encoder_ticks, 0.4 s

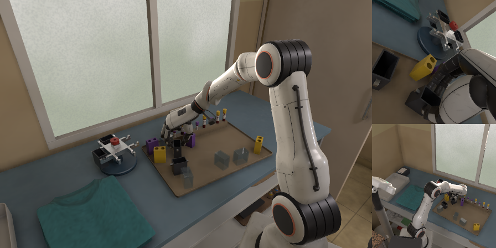R joints 41 25 103 39 54 -131, 591 -284 70, 13 -12 -98, 81 58 4, 30, tips 22 41 177, 33 92 178, 9 92 178, -13 57 85, -30 57 76. Torso joints 512. Base. Camera 121 467 709, 42 -74 -52, -87 -50 1
2514,2328,3223,2493,2663,561,30,22,41,177,33,92,178,9,92,178,-13,57,85,-30,57,76,512,0,0,2048

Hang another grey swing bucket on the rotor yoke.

2504,2291,3182,2419,2728,618,16,24,66,169,32,81,175,9,78,173,-14,58,81,-30,58,73,512,0,0,2048
